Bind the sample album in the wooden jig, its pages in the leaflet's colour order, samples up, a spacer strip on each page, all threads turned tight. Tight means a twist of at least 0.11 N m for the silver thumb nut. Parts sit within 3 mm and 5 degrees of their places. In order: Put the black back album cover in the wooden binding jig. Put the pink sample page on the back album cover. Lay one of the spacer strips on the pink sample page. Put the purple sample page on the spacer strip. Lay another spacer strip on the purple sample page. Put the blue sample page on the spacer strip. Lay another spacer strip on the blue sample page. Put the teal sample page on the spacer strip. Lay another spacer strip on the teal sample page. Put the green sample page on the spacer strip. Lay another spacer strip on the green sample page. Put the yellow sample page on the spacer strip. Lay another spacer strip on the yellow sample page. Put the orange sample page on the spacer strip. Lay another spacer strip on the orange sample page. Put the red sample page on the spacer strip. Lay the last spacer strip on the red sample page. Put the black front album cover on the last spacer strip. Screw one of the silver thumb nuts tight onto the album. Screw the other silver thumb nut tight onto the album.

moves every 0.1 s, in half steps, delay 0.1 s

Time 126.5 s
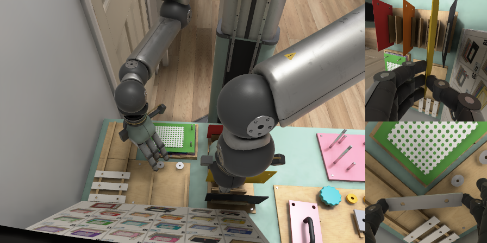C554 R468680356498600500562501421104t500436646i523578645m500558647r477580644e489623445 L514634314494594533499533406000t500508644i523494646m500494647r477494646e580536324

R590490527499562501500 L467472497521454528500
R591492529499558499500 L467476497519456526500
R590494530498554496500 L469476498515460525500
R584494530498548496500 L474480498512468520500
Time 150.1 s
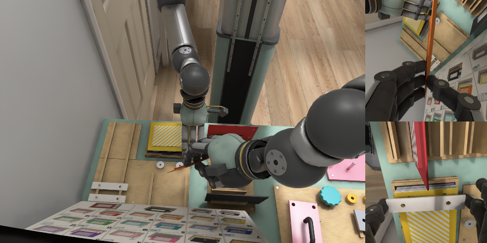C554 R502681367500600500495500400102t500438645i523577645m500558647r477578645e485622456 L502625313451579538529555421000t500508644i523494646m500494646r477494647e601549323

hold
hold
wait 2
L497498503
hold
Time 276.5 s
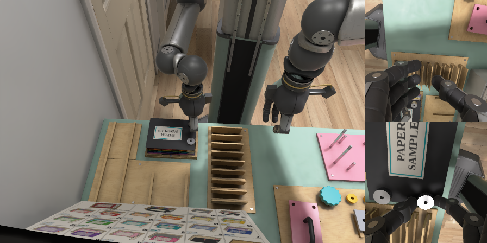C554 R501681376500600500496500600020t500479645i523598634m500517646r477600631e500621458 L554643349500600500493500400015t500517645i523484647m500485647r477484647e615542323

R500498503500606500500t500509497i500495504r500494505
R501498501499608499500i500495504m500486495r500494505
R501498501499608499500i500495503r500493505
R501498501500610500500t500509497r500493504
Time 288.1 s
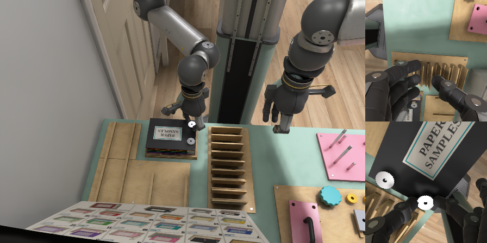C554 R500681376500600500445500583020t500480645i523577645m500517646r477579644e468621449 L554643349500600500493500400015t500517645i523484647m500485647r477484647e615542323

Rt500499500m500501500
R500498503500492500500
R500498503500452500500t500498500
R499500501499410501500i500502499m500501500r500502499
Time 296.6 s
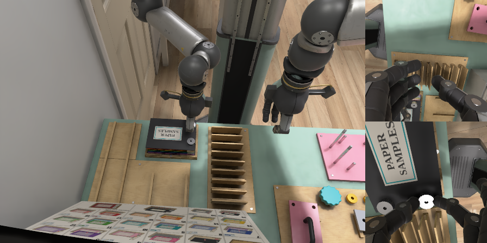C554 R500681376500600500521500598018t500482644i523578645m500517646r477587641e466621448 L554643349500600500493500400015t500517645i523484647m500485647r477484647e615542323

hold
hold
hold
Rt500514495m500478491
R503498503t500506498m500490497r500501500
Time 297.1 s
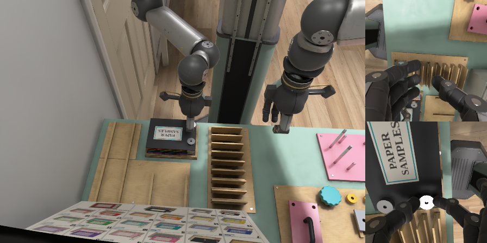C554 R500681376500600500512500599018t500482644i523578645m500517646r477587641e466621448 L553643349500600500493500400015t500517645i523484647m500485647r477484647e615542323

Rt500499500m500500501
R503500503500490500500m500501500
R503500503500454500500
R500500503500418500500t500500499m500500499r500499501
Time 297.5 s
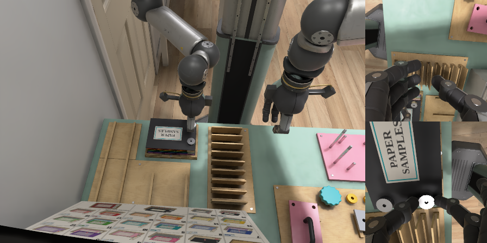C554 R501681376500600500496500600022t500480645i523578645m500519647r477588641e467621449 L554643349500600500493500400015t500517645i523484647m500485647r477484647e615542323

R500500503500402500500t500499499m500501499r500498502
R501500501500398500500t500496500m500504500r500499501
R500498500499398501500t500496500m500504500
R499498501499398501500i500503499m500503500r500503498
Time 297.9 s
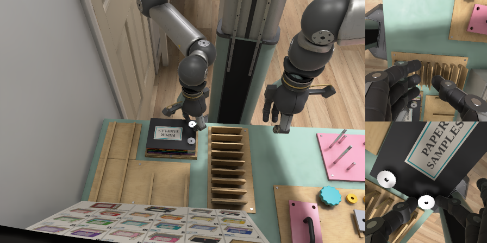C554 R501681376500600500428500569027t500478644i523578645m500522646r477587641e471621454 L554643349500600500493500400015t500517645i523484647m500485647r477484647e615542323

R500498500500398500500i500513493r500508495
R500500500500402500500i500518489m500501500r500506496
R500498500499414499500t500499500i500517489r500510492
R501498501499434501500t500499501i500512491r500510492
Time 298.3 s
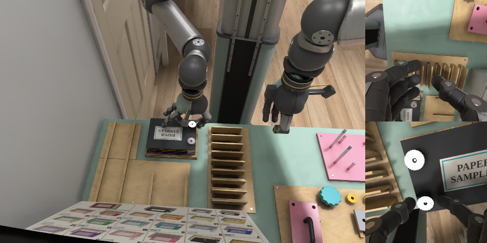C554 R501681375500600500400500504030t500475644i523594636m500523646r477594637e474620459 L554643349500600500493500400015t500517645i523484647m500485647r477484647e615542323

R504500501497464506500i500508494
R501504501499488510500i500505496r500507494
R499504501
hold
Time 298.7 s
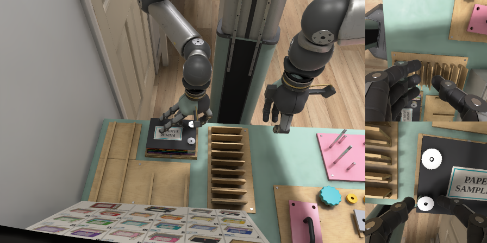C554 R501681375495600500401495487031t500475645i523602630m500524646r477601631e469620456 L554643349500600500493500400015t500517645i523484647m500485647r477484647e615542323

R502498504500502500500r500502498
hold
hold
R501498501500502500500t500502500m500499501
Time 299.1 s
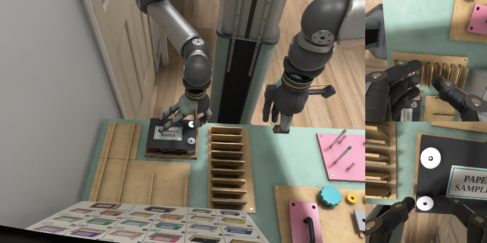C554 R501681376495600500401495488031t500475645i523602630m500524646r477600631e469620456 L554643349500600500493500400015t500517645i523484647m500485647r477484647e615542323

R501498501500504500500t500506500m500496501
R501498501500504500500m500492501
R502498504500504500500t500506500m500494500
R500498503500504500500t500506500m500494500
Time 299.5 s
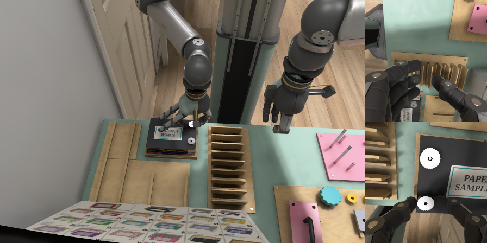C554 R501681376495600500401495491022t500479645i523602630m500519647r477600631e468620456 L554643349500600500493500400015t500517645i523484647m500485647r477484647e615542323

R500500503500504500500t500507498m500490496r500502498
R500500503500504500500t500514494i500497503m500478490r500499501
R500500503500504500500t500519491i500493506m500471485r500495504
R500498503500510500500t500517492i500492506m500474487r500493505
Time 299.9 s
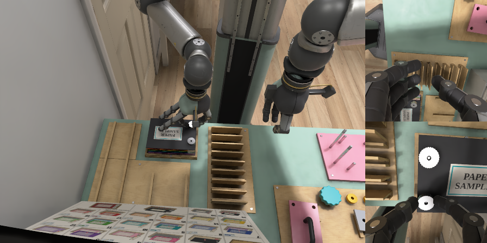C554 R501681376495600500400495494018t500481645i523600632m500517647r477598633e468620456 L554643349500600500493500400015t500517645i523484647m500485647r477484647e615542323

R500498503499514499500t500518492i500493506m500473487r500493505
R499498501500514500500t500519492i500493505m500472486r500493505
R501498501500514500500t500520492i500493504m500471486r500493504
R501498501500514500500i500494504m500470485r500493504
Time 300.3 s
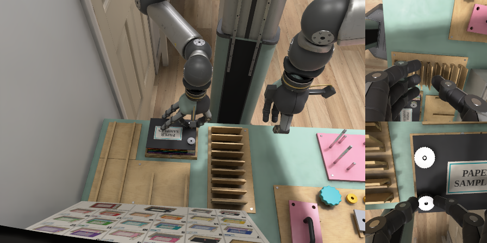C554 R501681376495600501400495504018t500481645i523591639m500517646r477590639e468620455 L554643349500600500493500400015t500517645i523484647m500485647r477484647e615542323

R500498503500512500500i500494504r500494504
R500498503500500500500i500493504m500471486r500493504
Ri500496502
Rr500498501
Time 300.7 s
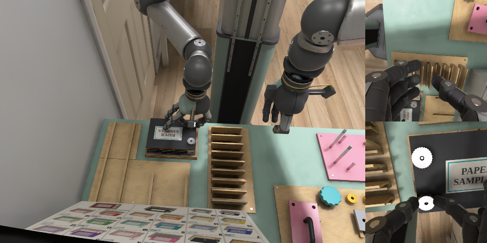C554 R501681376495600501400495506018t500481645i523583643m500517646r477582644e468620455 L554643349500600500493500400015t500517645i523484647m500485647r477484647e615542323

Ri500498501r500499500
hold
Ri500497502r500499500
Rr500497501
Rt500518492i500499500m500473487
Rt500509497m500486495r500499500
Rt500499500i500501499m500499500r500502499
R501496501m500501500r500502499
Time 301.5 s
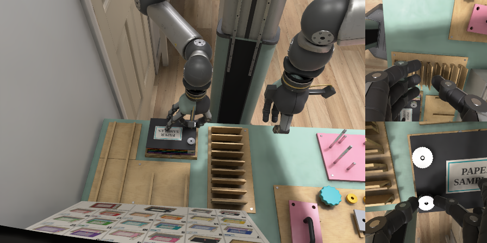C554 R501681376495600501400495506019t500481645i523580644m500518647r477579644e468620455 L554643349500600500493500400015t500517645i523484647m500485647r477484647e615542323

Rt500499500
Rm500500499
R499496501t500499500m500500499
R499492501500496500500t500495500i500503499m500505500r500503499
R500486503500488500500t500490500i500512493m500509500r500513493
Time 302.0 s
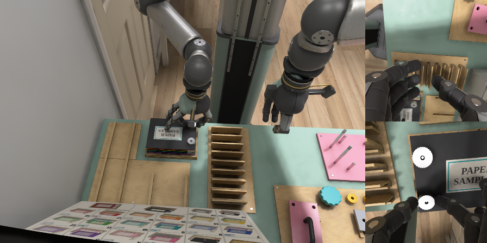C554 R501681376495600501400495506023t500479645i523581644m500520647r477580644e468620455 L554643349500600500493500400015t500517645i523484647m500485647r477484647e615542323

R497474500500466500500t500487499i500514492m500511500r500516490
R490458496500436500500t500487500i500512492m500511500r500515490
R483448495499418499500t500488500i500510492m500511500r500511491
R477446492499416499500t500488500i500508493m500512500r500508494
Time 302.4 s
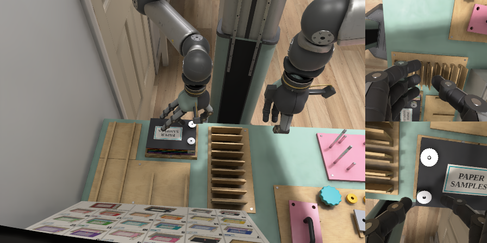C554 R500674375495600499404495471047t500467645i523595636m500531647r477596635e466619457 L554643349500600500493500400015t500517645i523484647m500485647r477484647e615542323

R474446489496414499500t500490500m500510500r500505496
R471452489494414500500i500504496
R476462491496426502500
R483474495497444503500r500501499
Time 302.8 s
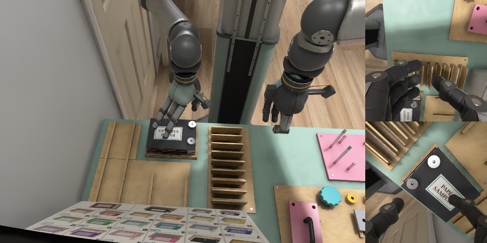C554 R494663372499600494441494419067t500457645i523601630m500542647r477601631e473620461 L554643349500600500493500400015t500517645i523484647m500485647r477484647e615542323

R491484497499466501500i500501500m500501500
Rr500503497
R499498501
R499500501
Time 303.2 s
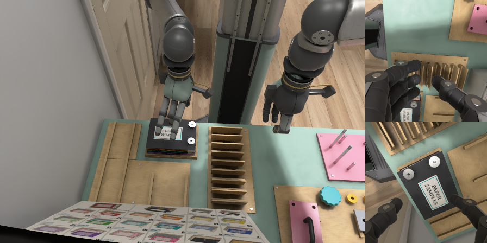C554 R492660371500600493459494409069t500456645i523603629m500542647r477601631e475620462 L554643349500600500493500400015t500517645i523484647m500485647r477484647e615542323

Rr500503497
hold
hold
hold
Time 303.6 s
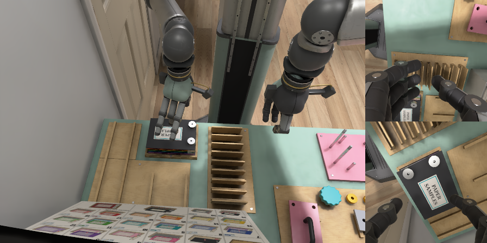C554 R492660371500600493459494409069t500456645i523602629m500542647r477600631e474620461 L554643349500600500493500400015t500517645i523484647m500485647r477484647e615542323

hold
hold
hold
hold
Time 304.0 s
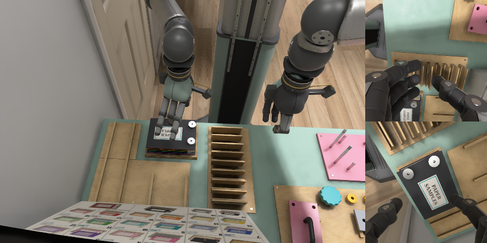C554 R492660371500600493459494409069t500456645i523602629m500542647r477600631e474620461 L554643349500600500493500400015t500517645i523484647m500485647r477484647e615542323

done
